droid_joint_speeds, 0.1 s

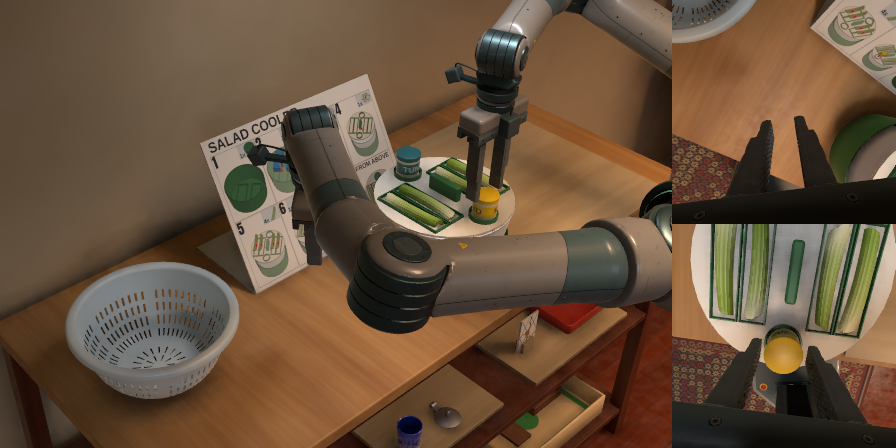R joints 109 9 -90 111 -72 86 -69, 461 64 232, 0 0 -100, -16 -99 0, 53. L joints 119 64 -112 106 107 -79 70, 594 376 216, 10 -18 -98, 50 -84 21, 26. Torso joints 674. Base. Camera -174 1349 1172, 48 -65 -59, -79 -61 2

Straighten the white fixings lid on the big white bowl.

[-0.07, 0.07, -0.11, -0.42, -0.08, 0.07, -0.50, 0.61, -0.02, 0.00, -0.01, 0.00, -0.01, 0.02, 0.00, 0.80, 0.009, 0.000, 0.000, 0.00]
